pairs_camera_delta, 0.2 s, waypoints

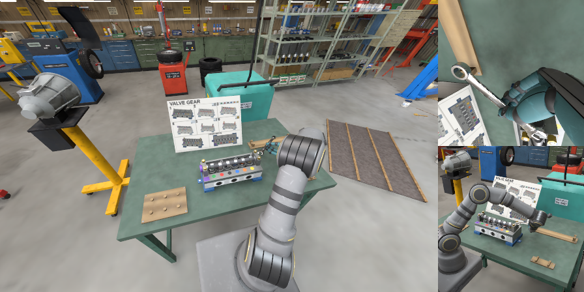R 252 -4 752, -78 -34 52, 4 81 58, 0, tips 12 32 105, 19 44 105, 5 46 105. Base. Camera 652, 0 -72 -70

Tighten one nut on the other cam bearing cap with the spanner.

position x=-6 y=+13 z=-7 thumb thumb_x=+2 thumb_y=+15 thumb_z=-6 index index_x=-2 index_y=-8 index_z=-3 middle middle_x=-1 middle_y=-6 middle_z=-3 | base forward=+0 left=+0 turn_left=+0.0
